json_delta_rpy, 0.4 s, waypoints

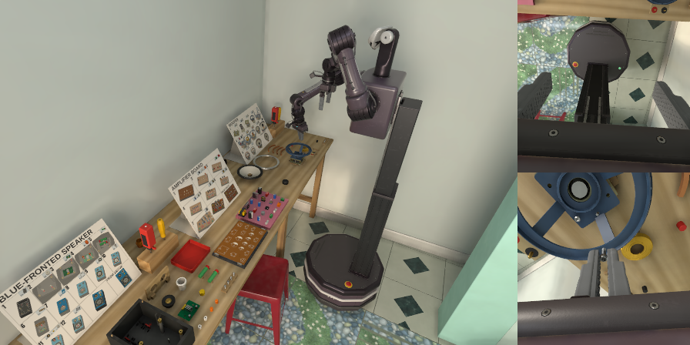R 494 -237 952, -11 -21 -97, 88 -47 0, 8. L 308 -20 1310, 0 0 -100, 0 -100 0, 110. Base. Camera -138 1579 1964, 38 -73 -57, -88 -48 3

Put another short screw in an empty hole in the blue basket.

{"right": {"position": {"x": 22.1, "y": 74.6, "z": -40.0}, "rotation": {"roll": 0.2, "pitch": 0.0, "yaw": 1.8}, "grip": 0.00}, "left": {"position": {"x": -0.3, "y": -0.2, "z": 0.0}, "rotation": {"roll": -0.1, "pitch": 0.0, "yaw": 0.0}}, "base": {"forward": 0.0, "left": -0.2, "turn_left": 0.0}}
